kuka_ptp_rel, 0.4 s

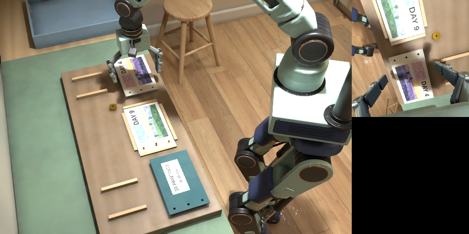R joints -5 41 -13 98 13 43 45, 543 -43 74, -1 1 -100, 86 51 0, 138. Torso joints 388. Camera 204 962 1052, 13 -65 -75, -98 -20 0

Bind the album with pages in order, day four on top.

PTP_REL {A1 2.39, A2 2.40, A3 0.21, A4 -2.81, A5 0.31, A6 0.43, A7 -2.03}
